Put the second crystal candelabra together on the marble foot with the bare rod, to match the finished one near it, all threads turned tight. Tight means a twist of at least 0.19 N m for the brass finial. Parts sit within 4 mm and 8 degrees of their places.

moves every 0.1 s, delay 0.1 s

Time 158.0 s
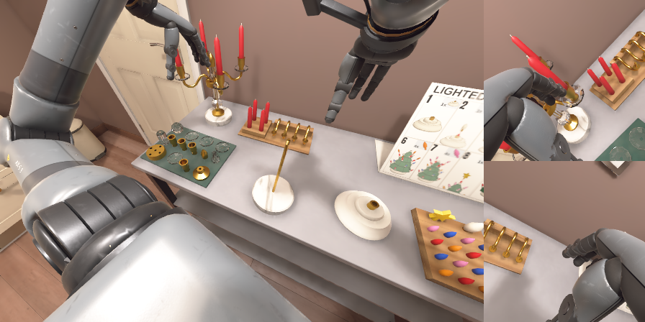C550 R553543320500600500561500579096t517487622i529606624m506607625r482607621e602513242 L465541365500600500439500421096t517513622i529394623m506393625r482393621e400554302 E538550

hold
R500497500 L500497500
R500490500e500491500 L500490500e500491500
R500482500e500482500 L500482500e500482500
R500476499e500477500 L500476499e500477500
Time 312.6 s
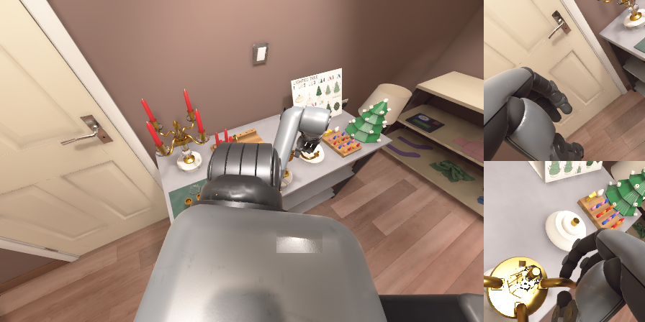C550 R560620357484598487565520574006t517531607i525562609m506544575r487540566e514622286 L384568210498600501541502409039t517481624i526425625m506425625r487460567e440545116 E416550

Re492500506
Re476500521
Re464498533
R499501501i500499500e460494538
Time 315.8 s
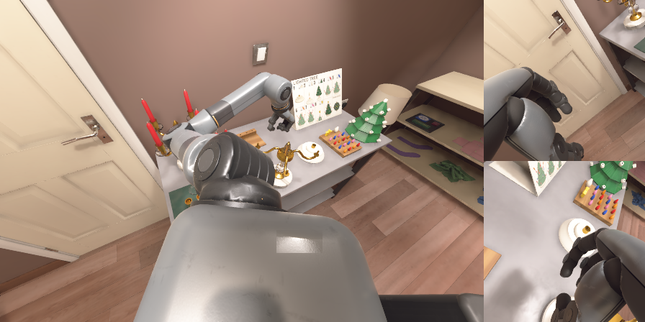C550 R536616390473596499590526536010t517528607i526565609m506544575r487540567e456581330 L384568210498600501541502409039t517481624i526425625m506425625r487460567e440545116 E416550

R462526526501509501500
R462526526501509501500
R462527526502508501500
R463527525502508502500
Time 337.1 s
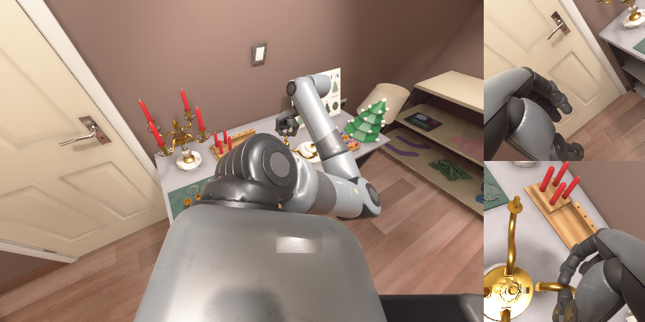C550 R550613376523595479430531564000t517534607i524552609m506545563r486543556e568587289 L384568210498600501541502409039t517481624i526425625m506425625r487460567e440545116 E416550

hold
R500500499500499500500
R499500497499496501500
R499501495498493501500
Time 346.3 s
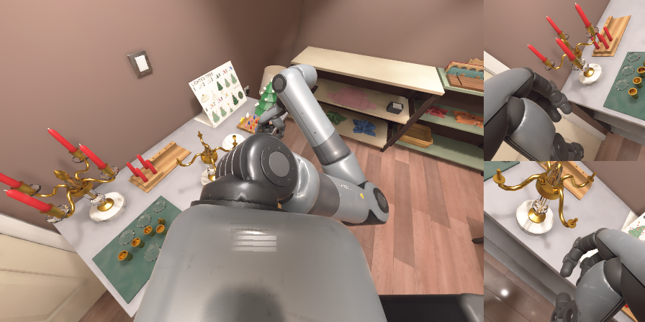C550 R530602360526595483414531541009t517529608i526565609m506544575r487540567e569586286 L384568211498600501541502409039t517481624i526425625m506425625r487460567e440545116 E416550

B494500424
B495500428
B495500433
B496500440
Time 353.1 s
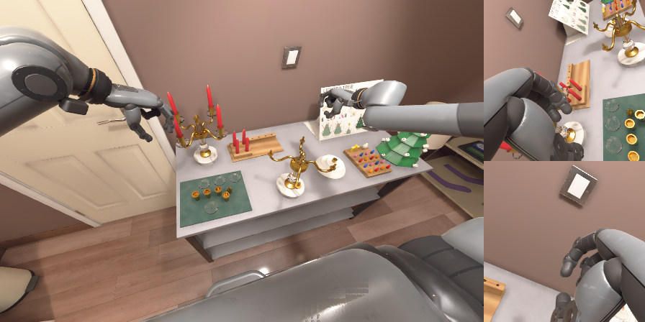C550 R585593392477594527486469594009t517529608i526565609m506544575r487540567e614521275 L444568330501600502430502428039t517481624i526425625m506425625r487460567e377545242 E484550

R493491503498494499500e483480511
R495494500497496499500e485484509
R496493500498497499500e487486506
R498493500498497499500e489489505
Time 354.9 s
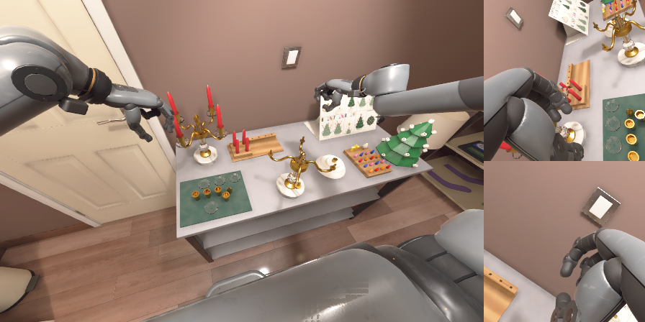C550 R580586390482596523462472588009t517529608i526565609m506544575r487540567e607512277 L444568330501600502430502428039t517481624i526425625m506425625r487460567e377545242 E484550

R492496490507485492500
R490496488508482491500
R487497485509480490500
R484498484510478489500
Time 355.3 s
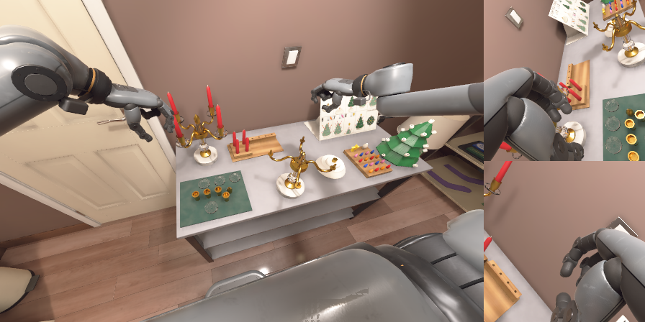C550 R576584385488594531437469571009t517529608i526565609m506544575r487540567e610514273 L444568330501600502430502428039t517481624i526425625m506425625r487460567e377545242 E484550

R481499483511476488500e509508493
R479501481512474488500e510510493
R475502479513472487500e509511494
R471502478515469487500e509513496
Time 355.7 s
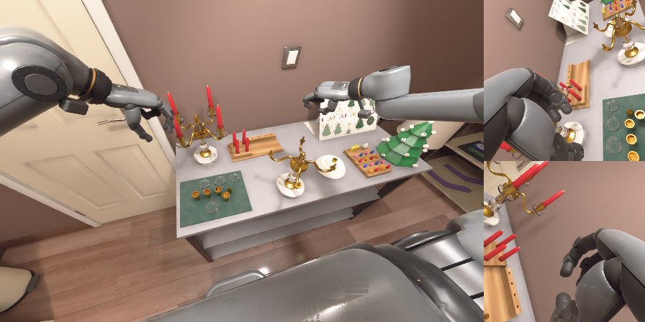C550 R567584377491589544410474535009t517529608i526565609m506544575r487540567e614517270 L444568330501600502430502428039t517481624i526425625m506425625r487460567e377545242 E484550

R467503476517467487500e509515498
R463504475518465487500e508516500
R460505473520463488500e506517504
R458506471521461488500
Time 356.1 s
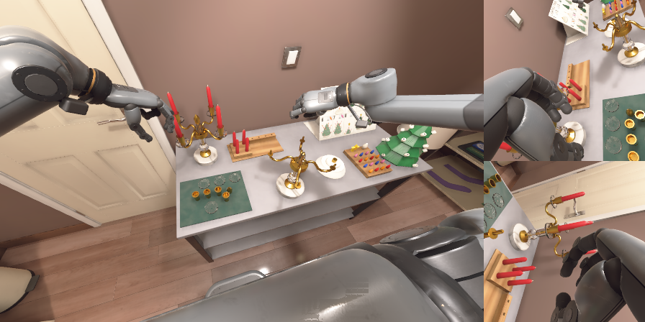C550 R551586367480577560403491479009t517529608i526565609m506544575r487540567e618524270 L444568330501600502430502428039t517481624i526425625m506425625r487460567e377545242 E484550

R455505468523459488500
R454506466524458488500e502517511
R454505464525456489500e499515515
R454504463527454489500e497513518
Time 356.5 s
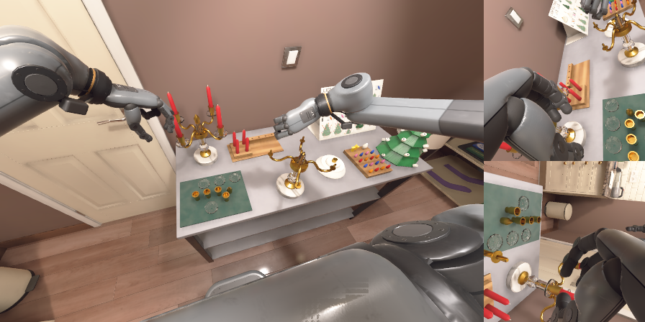C550 R530587353451560564435524428009t517529608i526565609m506544575r487540567e618531275 L444568330501600502430502428039t517481624i526425625m506425625r487460567e377545242 E484550

R458506462528453489500e494511520
R462507462527453489500e492508522
R467507462527453489500e491506522
R472508463527453489500e488503523
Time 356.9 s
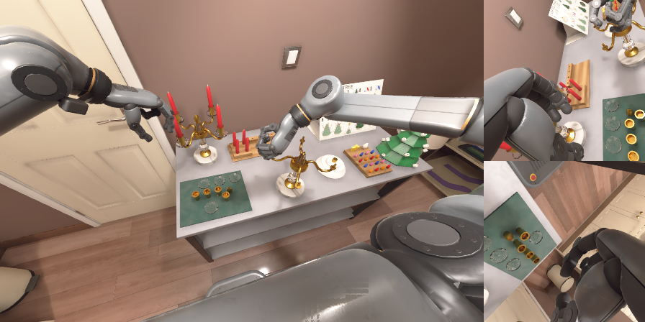C550 R512590336421548539500563422009t517529608i526565609m506544575r487540567e615535283 L444568330501600502430502428039t517481624i526425625m506425625r487460567e378545242 E484550

R477509465527453488500e486498523
R483509470527454487500e485494522
R489509475526455486500e484493521
R494509479524456485500e483490520
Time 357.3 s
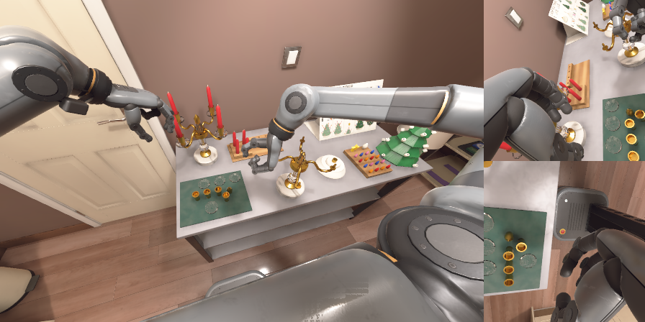C550 R504594321417555500553580474009t517529608i526565609m506544575r487540567e609533293 L444568330501600502430502428039t517481624i526425625m506425625r487460567e378545242 E484550

R499508484523459485500e481486517
R502507489522461484500e482484515
R505505494521464483500e482483513
R507503499520467483500e483483510
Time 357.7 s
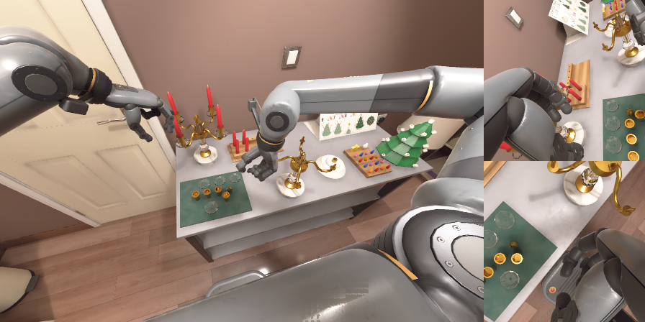C550 R506598315440577478568564537009t517529608i526565609m506544575r487540567e601526299 L444568330501600502430502428039t517481624i526425625m506425625r487460567e378545242 E484550

R508501503519470483500e484482508
R508499506517472483500e484482507
R508497508516476484500e486483505
R508496508515479485500e487484503
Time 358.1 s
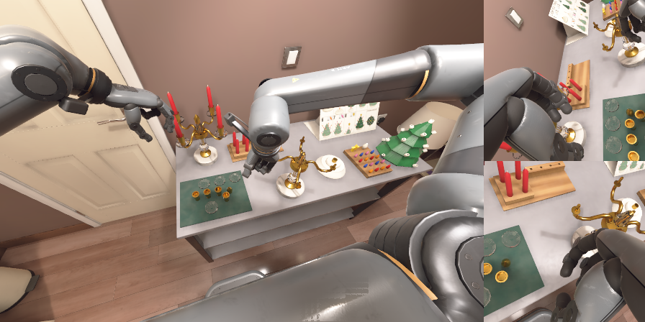C550 R511599317470594481555533577009t517529608i526565609m506544575r487540567e595519302 L444568330501600502430502428039t517481624i526425625m506425625r487460567e378545242 E484550

R507494508513482486500e488485502
R506493509511485487500e490487501
R505494508510487489500e491489500
R504494507508490491500e493491500
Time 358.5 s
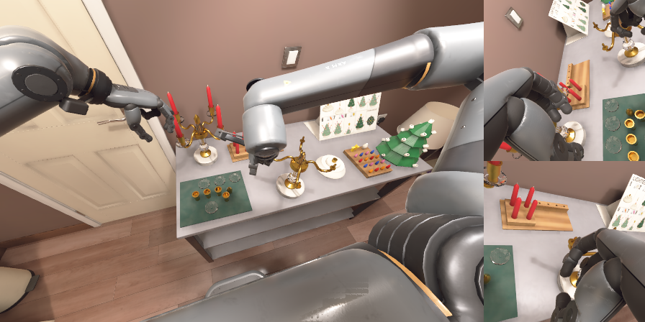C550 R514596322492599493537509592009t517529608i526565609m506544575r487540567e591513302 L444568330501600502430502428039t517481624i526425625m506425625r487460567e378545242 E484550

R503495505506493493500e495493500
R502497503504495495500e496495500
R501498502
hold
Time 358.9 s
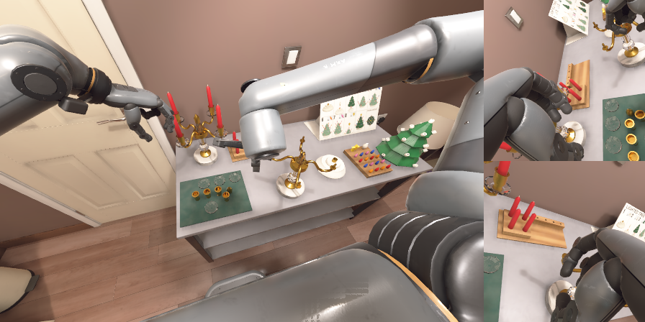C550 R515595324500600499530501595009t517529608i526565609m506544575r487540567e589511302 L444568330501600502430502428039t517481624i526425625m506425625r487460567e378545242 E484550

R500500500501500500500
hold
hold
Rt500499500
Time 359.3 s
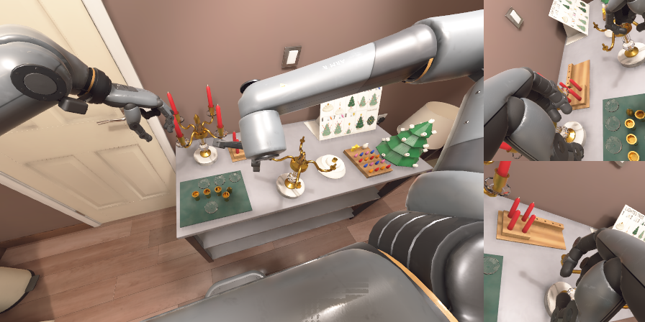C550 R515595324500600500530500595010t517528608i526565609m506544575r487540567e589511302 L444568330501600502430502428039t517481624i526425625m506425625r487460567e378545242 E484550

Rt500495505i500506507m500500506
Rt499484513i501520515m500505524
Rt500471515i503534514m500529544
Rt500466509i503530507m500553542
Rt501475502i502521499m500553525
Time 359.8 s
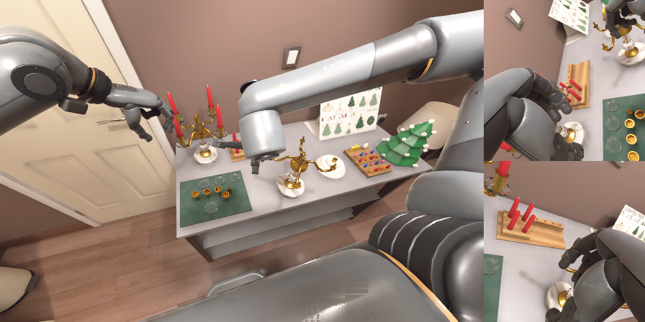C550 R515595324500600500530500595065t516501624i528597625m506568618r487540567e589511302 L444568330501600502430502428039t517481624i526425625m506425625r487460567e378545242 E484550

Rm500538507
Rt500494499m500518500
hold
hold
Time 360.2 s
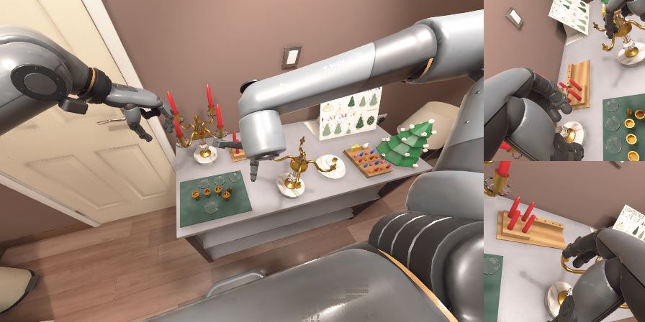C550 R515595324500600500530500595096t517487622i529606623m506606625r487540567e589511302 L444568330501600502430502428039t517481624i526425625m506425625r487460567e378545242 E484550

hold
R496509503500497500500t500505502i499491502m500497500
R491519507500493500500t500511502i499486502m500491500
R486529510500488500500t500514502i498484501m500489500
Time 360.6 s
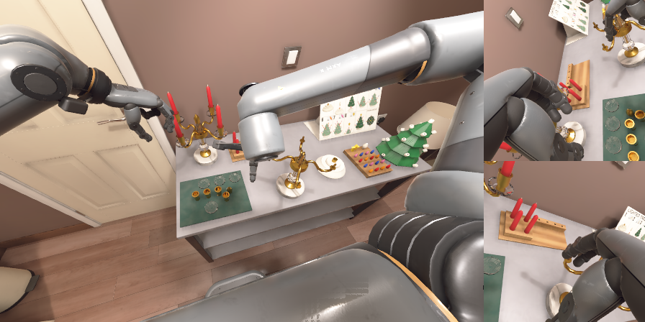C550 R513599325500600500525500597093t517492623i528598625m506603625r487540567e587512304 L444567330501600502430502428039t517481624i526425625m506425625r487460567e377545242 E484550

R483535513500484500500t500512500i499488500m500489500
R483536512500482500500t500510500i499490500m500489500
R485533511500482501500t500509500i499488500m500488500e490512511
R486530510501482501500t500512500i499489500m500488500
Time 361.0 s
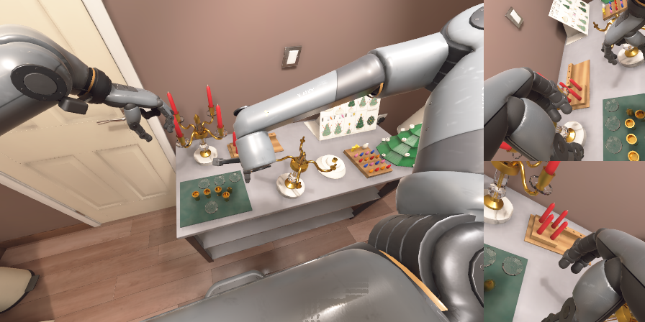C550 R507614330501600500500500600063t517506624i527583625m506589625r487540567e582518310 L444568330501600502430502428039t517481624i526425625m506425625r487460567e378545242 E484550

R486528510501482501500t500512500i500496500m500488500
R487527510501482501500t500505500i500499500m500497500
R487526511501481501500t500506499i499494499m500496499r500500499
R488525510500481501500t500499500i500497500m500497500r500500501
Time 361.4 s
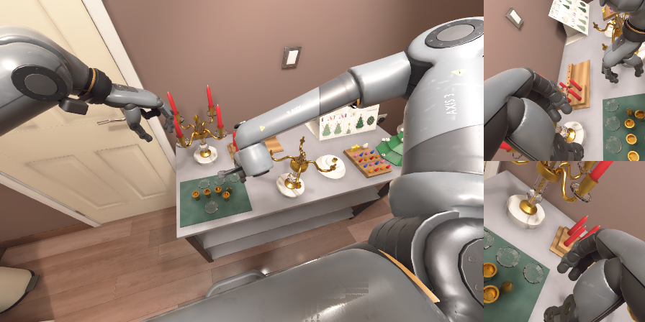C550 R501626335500600501473499596046t517516624i526577625m506580625r487540566e578524314 L444568330501600502430502428039t517481624i526425625m506425625r487460567e378545242 E484550

R488525509500482501500t500502500i500498500m500497500r500500501
R488524509501482501500t501516497i499493499m500491498r500500498
R488524510501482501500t500502500i500501500m500498500r500500499
R488525509500482500500r500499500
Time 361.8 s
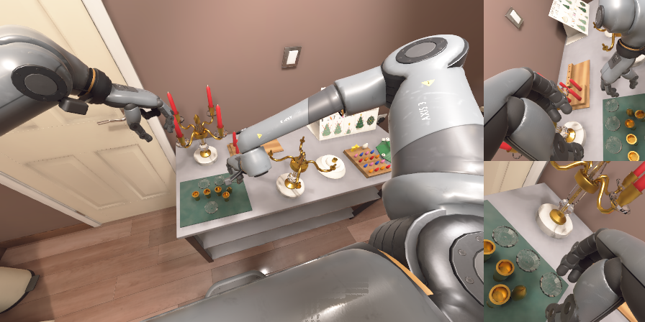C550 R495637339499600501448499585029t518526622i526570624m506572623r487540565e575529317 L444568330501600502430502428039t517481624i526425625m506425625r487460567e378545242 E484550

R488526508500482500500r500500501
R491523505500484501500
R493519502500488501500
R497511500501494501500
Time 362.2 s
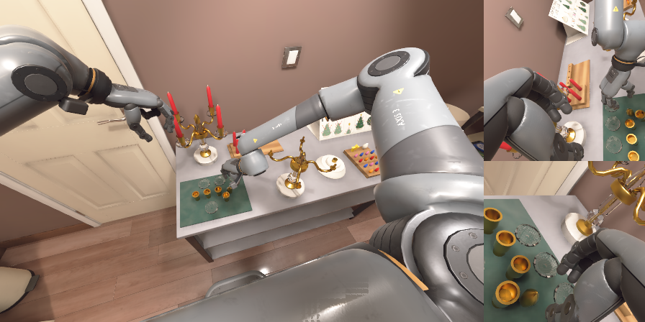C550 R491647341499600500429499571040t517519624i526575625m506575625r487540566e569534319 L444568330501600502430502428039t517481624i526425625m506425625r487460567e378545242 E484550

R499503500
hold
R500500500500500500500
R500502499t500502500i500497500m500498500
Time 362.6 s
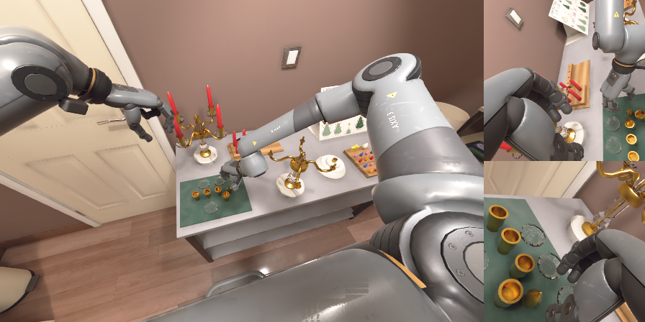C550 R491648341499600501428498570040t517518624i526575625m506575625r487540566e569535320 L444568330501600502430502428039t517481624i526425625m506425625r487460567e377545242 E484550

R497508498500502500500t500506500i500498500e496506502
R495515495500504500500t500502500i500498500
R495520494500505500500
R495522494500505500500
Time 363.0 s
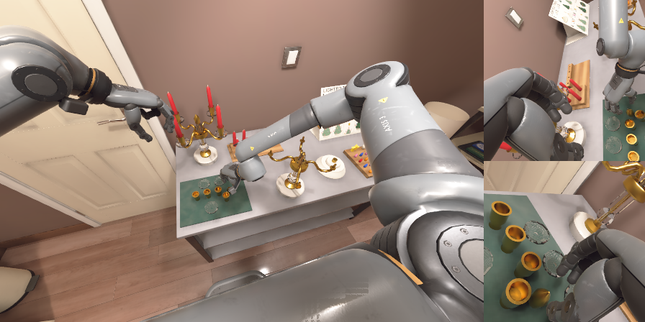C550 R489654339499600501432499573035t517522624i526573625m506573625r487540566e567541321 L444568330501600502430502428039t517481624i526425625m506425625r487460567e378545242 E484550

R496521496500504500500
R498519497
R500515499
R500511499
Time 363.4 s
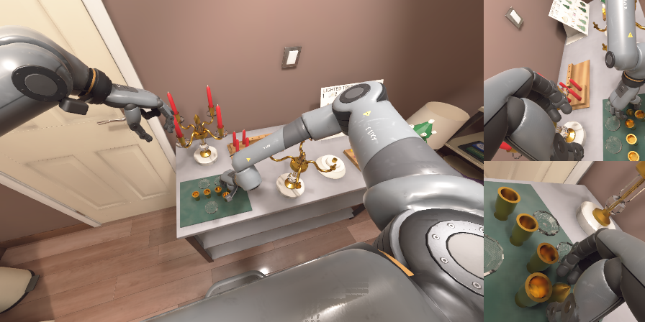C550 R488662338499600501434499575036t517521624i526573625m506573625r487540566e565549321 L444568330501600502430502428039t517481624i526425625m506425625r487460567e378545242 E484550

R500506500
R500502500
hold
hold
Rt500503500i500497500m500497500
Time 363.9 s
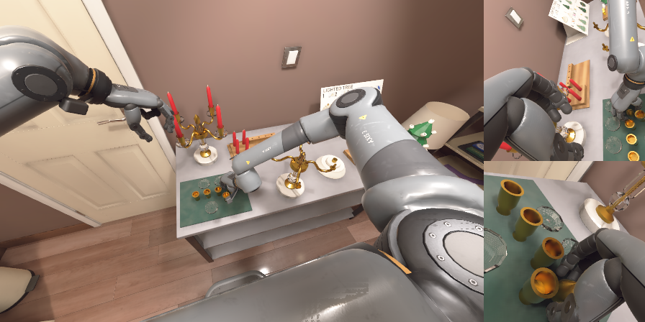C550 R488664338499600501434499575035t517521624i526573625m506573625r487540566e565550321 L444568330501600502430502428039t517481624i526425625m506425625r487460567e378545242 E484550

Rt500505500i500495500m500495500
Rm500495500
Rt500505500i500495500m500495500
Rt500504500i500495500m500495500
Rt500504500i500495500m500495500
